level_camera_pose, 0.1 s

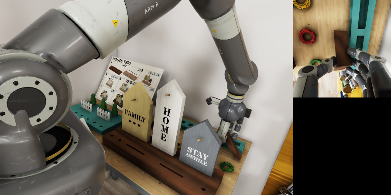R 364 412 652, 9 99 11, 63 -14 76, 29, tips 0 -24 175, 30 22 177, 0 28 179, -30 22 177. Base. Camera 492, 3 38 93, 100 -8 0
R591603413509599511563486576029t500500500i500500500m500500500r500500500 B500500500

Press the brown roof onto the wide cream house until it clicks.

R589596413509599512564485575014t500524489i500489496m500482494r500490497
